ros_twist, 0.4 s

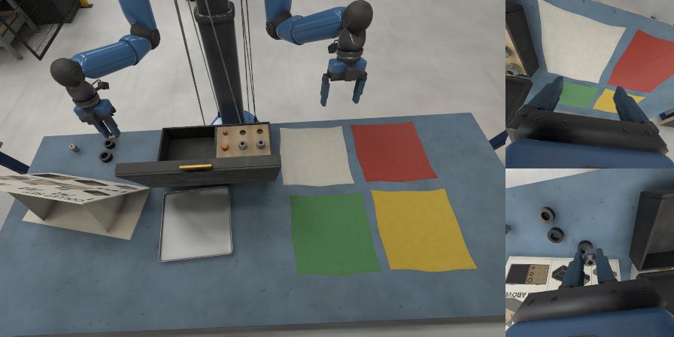R 441 -375 151, 18 -1 -98, 0 100 -1, 25. L 445 405 224, 34 0 -94, 0 100 0, 94. Base. Camera 958 106 788, -46 0 -89, 8 100 -4

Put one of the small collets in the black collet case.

right_twist: {linear: {x: -0.005, y: 0.217, z: -0.001}, angular: {x: -0.01, y: 0.04, z: 0.01}}
right_gripper: {position: 0.000}
left_twist: {linear: {x: 0.000, y: 0.000, z: 0.000}, angular: {x: 0.00, y: 0.00, z: 0.00}}
left_gripper: {position: 0.094}
cmd_vel: {linear: {x: 0.000, y: 0.000}, angular: {z: 0.000}}
